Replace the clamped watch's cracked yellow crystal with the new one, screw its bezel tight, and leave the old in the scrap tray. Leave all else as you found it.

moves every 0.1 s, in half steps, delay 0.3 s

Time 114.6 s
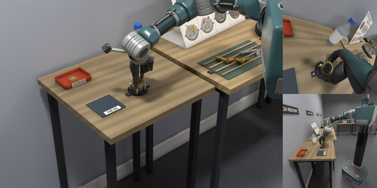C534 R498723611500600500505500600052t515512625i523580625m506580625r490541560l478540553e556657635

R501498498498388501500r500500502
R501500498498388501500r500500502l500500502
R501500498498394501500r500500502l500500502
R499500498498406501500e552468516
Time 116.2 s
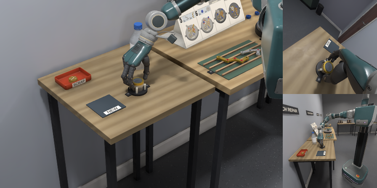C534 R498723611500600500429500429053t515512625i523581625m506581625r490540566l479540559e585641650

R501498496498388501500
R501498498499386498500e408514455
R502498499501386498500
R502496499502386499500e412502448
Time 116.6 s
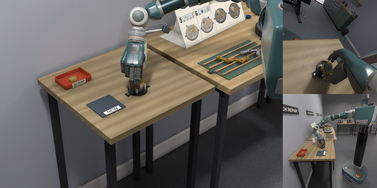C534 R498723610499600500490500401053t515512625i523581625m506581625r490540566l479540559e574648646

R504498499500388500500t500501500i500499500m500499500e421494450
R502496499502402499500t500507500i500493500m500494500
R500498500502424499500t499512500i500488500m500488500
R501498502502454499500t500511500
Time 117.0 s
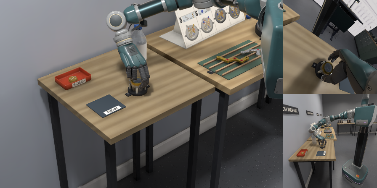C534 R498723610499600499557500418053t515512625i523581625m506581625r490540566l479540559e556651637

R502500501502480499500t500502499i500502500m500502500
Rt500507498i500500499m500502499r500500498l500500498
Rt500512497i499497498m500499498r500500497
Ri499496499r500500497l501500497
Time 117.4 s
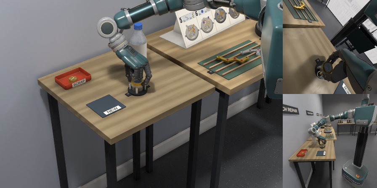C534 R498723610500600499592500462039t516518625i524573626m506572626r490540566l479540559e548649631

Rt501514498i499493499m500494499r500500497
Rr500500497l501500498
Rr500500497l500500498
R503498497r500500497l500500498
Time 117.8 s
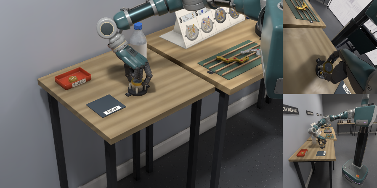C534 R497723610500600499593500462039t515519624i523574625m506574624r490540563l479540557e547649630

R503498497502512499500t501515497r500501497l500500498
R503496497502526499500l500501498
R503498497500550500500
R503498497501574502500r500501498l500501498e535500528
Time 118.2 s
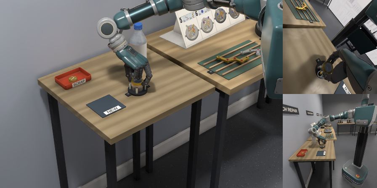C534 R498723610500600500592500462038t515519624i523573625m506572625r490540559l479540554e547649630

R504498499501588502500
R503498497501592502500
R503502497500592500500t505515498r499502499l500501499
R501500498500592500500e567494537
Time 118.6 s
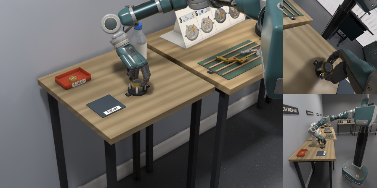C534 R498723610500600500570501429038t512519624i523573625m506573625r490541557l478541552e552650634

R501500498501594502500
R503500497501594502500
R503500497501592502500e573482529
R502500499501592502500
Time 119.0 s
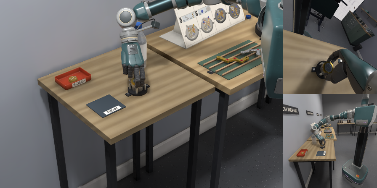C534 R497723610500600500512500401038t514519624i523573625m506573625r490543556l478542551e565649642

R502500499501588502500
R502500499502582501500t506514497
R502500499502570501500
R501500498500500500500t509514497m499493498
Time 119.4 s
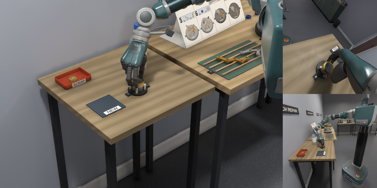C534 R498723610500600500450500414038t512520624i524573625m506574625r490543556l478542551e579646648

R501500498
R499500498t510513498m499492498
hold
hold
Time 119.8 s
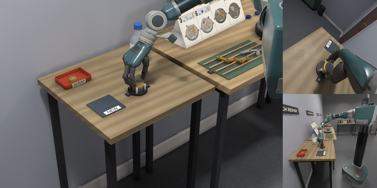C534 R498723610500600501432501427038t513520624i524573625m506574625r490543556l478542551e585643650

Rm500494499
R501500498500498500500t503506499i499497499m500497499
R501500498500494500500t500499500i500501500m500500499
R501500498500488500500m500501500
R501500498500484500500t501499500i500502500m500502500
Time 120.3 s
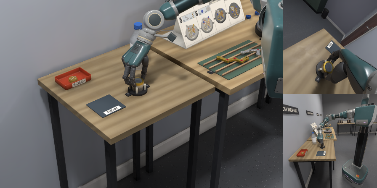C534 R498723610500600501433500426038t514520624i524573625m505574625r490543556l478542551e584644650

Rt501498500i500502500m500502500
R501498498500496500500t501497500i500503500m500503500
Rt500495500i500505500m500504500r500499502l500499501
Rt500496500m500504501r500498506l501498505
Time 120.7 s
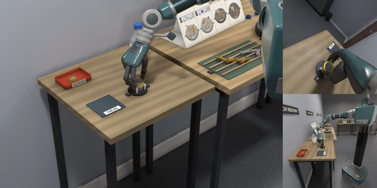C534 R498723610500600500440500420042t514518624i524575625m505576624r490543556l478542551e583645649

Rm501503501r500499505l501498504
Rt501499500r500499503l501499506
Rt501502500r500499506l501499505
R499498496500504500500t501506500i500498501m500498500r500499504
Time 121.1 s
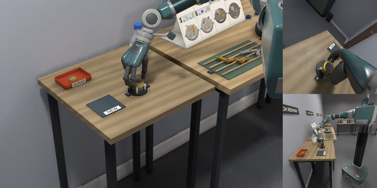C534 R498723610500600500441500419051t514513624i524580625m506580625r490541560l478540554e583645649

R499496496500508500500t500502500r500500503l500500502
Rt500506500i500492500m500493500r500500501
Rt500499500i500488500m500488500
R501500498500502500500t501511499i499496499m500496499r500500499l500500499
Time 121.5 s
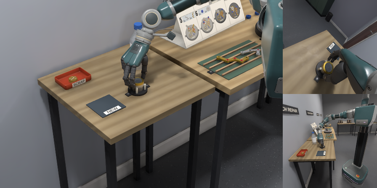C534 R497723610500600500439500420048t515516624i524580625m506580625r490540565l479539559e583645649

Rt502526494i499492498m500493497r500500497l501500497
Rt504541486i498486495m499487494
Rt504539486i498484496m499486495r500500497l501501497
Rt505541484i498479494m499481493r500500497
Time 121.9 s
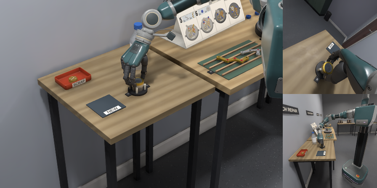C534 R497723610500600500437500422039t515518624i524572625m506573625r490540565l478539559e583645649

Rl500500498
Rr500500497l500500498
Rl500500498
R499498496501512502500
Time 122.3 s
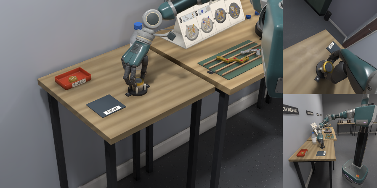C534 R498723610500600500437500422036t514521624i524572625m505573624r490540561l479540556e583645649

R499498496501522502500m500482494r500501498l500501498
R499496496500528500500
R499498496500530500500t507539485i496482495m500483494r500501498l500501498
R499498498501530502500t509538486m500483494r500501499
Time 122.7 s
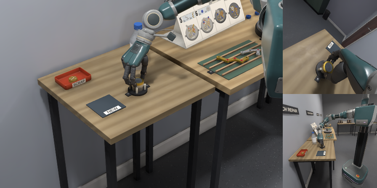C534 R497723610500600500433500425036t514521624i525572625m505572624r490540559l478540553e584645649

R498496499501530502500t511537487i496483495l500501499
R498498499501524502500t513536488i497484496m500484495r500502499
R498496499501518502500t515535488i497484496
R496496501501514502500i497485496
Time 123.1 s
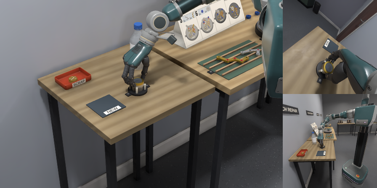C534 R498723610500600500420500439036t508521624i525571625m506573625r490541557l478541551e586643650

R496498501500512500500t515534489m499484495
R498498501500512500500i496486496m498485495
R501498498500500500500t516533489
Rt517533489
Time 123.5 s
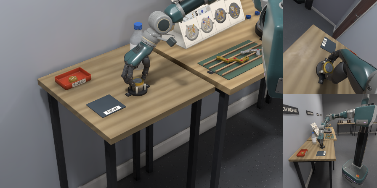C534 R498723610500600500414500448036t508521624i525571625m507573625r490543556l478542551e587643650

hold
Rt518533489
hold
Rt515527492i498489497m499488496
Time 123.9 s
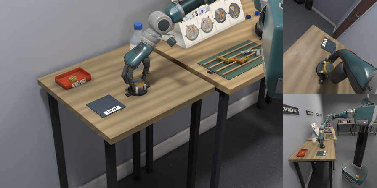C534 R498723610500600499415500447036t509521624i524571625m506573625r490543556l478542551e588643650

R499498498500500500500t506511499i499496499m500495499
R499498498500496500500t499500500i500501500m500501500
Rt500499500m500501500
R502498499t501499500i500502500m500502500
R502492499t502499500i500502500m500502500
R501482498t503495500i499505500m500505500r500499501l500500501
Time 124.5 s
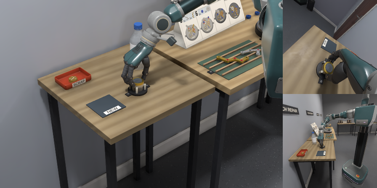C534 R498723610500600499416500445039t507518624i524572625m507575625r490543556l478542551e587643650

R501458498501504502500t504491500i499512500m500510500r500498504l501498503
R501432498502510499500t505498500i500505500m500503500l501497504
R505408496502514499500t504496500i500506500m500505500r500499506l500499504
R509398493500516500500t503492500i500509500m500509500r500499505l500499503
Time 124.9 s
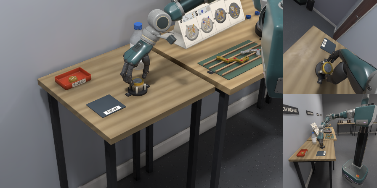C534 R498720610500600499416500446047t509515624i524576625m507579625r490542556l478542552e588643650

R527414486500518500500t502486500i500514500m500514500r500499504
R546442479500518500500t501484500i500516500m500516500l501500502
R553470475502516499500t500484499i500514499m500515500r500500502
R546488479502514499500t500489499l500500502
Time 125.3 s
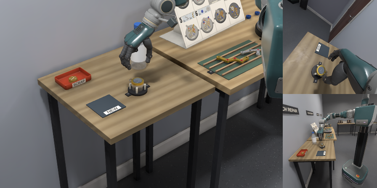C534 R499702609500600500411500455066t514507624i524588625m507589625r490540563l478539556e593639651

R527498486500508500500i500504499
hold
R503500497
Rl501500501
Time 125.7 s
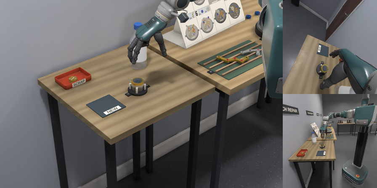C534 R508696605500600501407500464095t515489623i524604624m507605626r490540565l479539558e602637652

hold
hold
hold
hold
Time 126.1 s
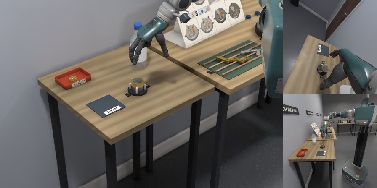C534 R509696605500600500406500465095t515488623i524606624m507606625r490540566l479539559e603636652

hold
hold
hold
hold
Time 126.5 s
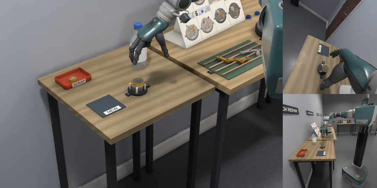C534 R509696605500600500406500465095t515488623i524606624m507606625r490540566l479539560e603636652

hold
hold
hold
hold
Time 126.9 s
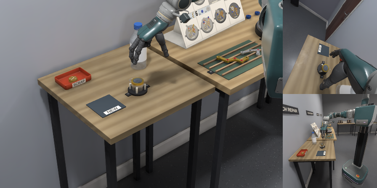C534 R509696605500600500406500465095t515488623i524606624m507606625r490540566l479539560e603636652

done
